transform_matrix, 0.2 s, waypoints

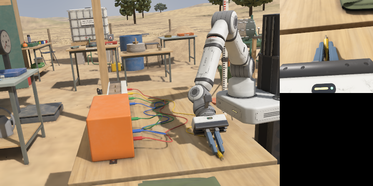R 523 578 15, 12 82 -55, 99 -14 -1, 12. Camera 898 1251 431, -19 -94 -27, -97 22 -8
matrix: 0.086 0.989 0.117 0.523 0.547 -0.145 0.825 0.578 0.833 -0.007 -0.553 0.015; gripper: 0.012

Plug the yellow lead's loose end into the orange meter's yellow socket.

matrix: 0.088 0.990 0.112 0.522 0.553 -0.143 0.821 0.578 0.829 -0.011 -0.559 0.017; gripper: 0.000
